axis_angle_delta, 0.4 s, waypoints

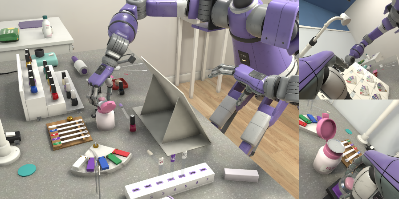R 617 -206 64, 0 -1 -100, 98 17 0, 43, tips 15 17 124, 24 75 125, 6 76 126, -10 40 66. L 385 191 210, 5 -68 -73, -22 70 -68, 96, tips 15 12 123, 21 -106 124, 4 -106 125, -13 -107 122. Base. Camera 1066 690 613, -53 -70 -48, -80 60 1

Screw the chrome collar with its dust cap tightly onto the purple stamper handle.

right position: 0.2 0.0 0.0; rotation: 0.07 0.00 1.00 7.0; gripper: 3.5; thumb: 0.0 0.4 0.0; index: 0.0 -0.6 0.0; middle: 0.0 -0.4 0.0; ring: 0.0 0.0 0.0
left position: 0.0 0.0 -0.1; rotation: 0.01 0.98 -0.22 0.1
base: 0.0 0.0 0.0
